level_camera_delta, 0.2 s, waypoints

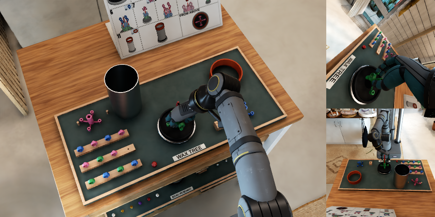R 49 866 420, 3 98 18, -98 7 -18, 22, tips 12 22 105, 20 56 106, 5 56 106. Base. Camera 968, 0 88 47, 100 1 0

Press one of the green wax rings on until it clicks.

R489492496499499510501t500500500i500500500m500500500 B500500500
